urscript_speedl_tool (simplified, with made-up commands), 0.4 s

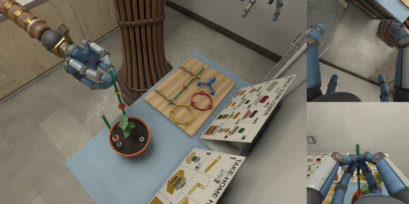R -129 406 322, 79 -5 -61, -40 73 -56, 4, tips 0 -11 178, 12 1 177, 1 12 177, -11 -1 177. L 577 565 936, -1 100 0, -83 -1 -55, 195, tips 0 110 179, 110 0 179, 0 -110 179, -110 0 179. Base. Camera 859, 0 86 51, 100 0 0

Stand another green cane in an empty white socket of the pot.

right: speedl(in_tool([-0.046, 0.051, -0.003, 0.00, 0.00, 0.00]), a=5)
right: rq_move(255)
right: set_thumb([0.000, 0.000, 0.000])
right: set_index([0.000, 0.000, 0.000])
right: set_middle([0.000, 0.002, 0.000])
right: set_ring([0.000, 0.000, 0.000])
left: speedl(in_tool([0.000, -0.001, 0.000, 0.00, 0.00, 0.00]), a=5)
left: rq_move(0)
left: set_thumb([0.000, 0.000, 0.000])
left: set_index([0.000, 0.000, 0.000])
left: set_middle([0.000, 0.000, 0.000])
left: set_ring([0.000, 0.000, 0.000])
set_base([0.000, 0.000, 0.000])
